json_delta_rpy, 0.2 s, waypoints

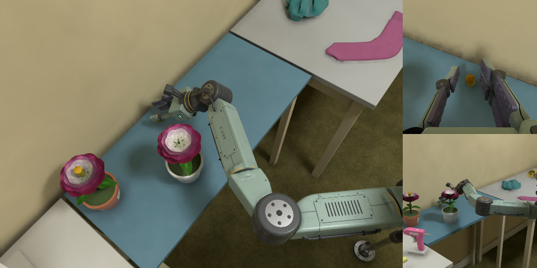R 950 203 65, 72 38 -59, 47 -88 0, 37. Base. Camera 411 483 942, 37 -31 -87, -73 -68 -8

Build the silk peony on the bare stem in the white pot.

{"arm": {"position": {"x": -0.8, "y": -1.1, "z": -13.0}}, "base": {"forward": -0.1, "left": -0.2, "turn_left": 0.0}}
